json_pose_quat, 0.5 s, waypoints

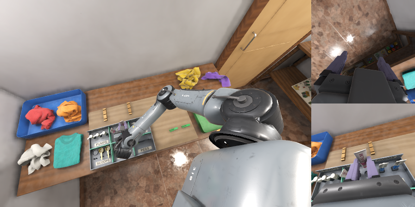R 480 -131 161, 61 -59 -54, -72 -70 -5, 24. L 300 401 180, 0 1 -100, 100 0 0, 94. Base. Camera 190 -53 931, 21 -37 -90, -87 -48 0
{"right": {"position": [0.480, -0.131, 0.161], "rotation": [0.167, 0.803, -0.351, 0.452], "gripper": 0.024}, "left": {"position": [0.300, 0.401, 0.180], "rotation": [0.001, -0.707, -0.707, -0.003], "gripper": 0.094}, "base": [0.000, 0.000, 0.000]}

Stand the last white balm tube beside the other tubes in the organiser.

{"right": {"position": [0.485, -0.123, 0.079], "rotation": [0.185, 0.806, -0.336, 0.450], "gripper": 0.018}, "left": {"position": [0.300, 0.400, 0.179], "rotation": [0.001, -0.709, -0.706, -0.003]}, "base": [-0.001, 0.000, -0.001]}
